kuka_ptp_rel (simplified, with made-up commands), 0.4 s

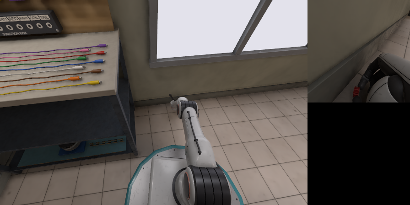R joints -2 96 49 -104 29 153, 850 -37 2, 36 17 -92, 48 -88 2, 8, tips 25 45 154, 25 87 156, 9 62 96, -14 59 86, -30 57 78. Torso joints 28. Base. Head 5 52. Camera 17 163 1088, 61 5 -79, 9 -100 0

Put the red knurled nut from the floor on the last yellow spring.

PTP_REL {A1 -0.37, A2 -1.62, A3 1.60, A4 7.27, A5 1.83, A6 -10.11}
GRIP(5.6)
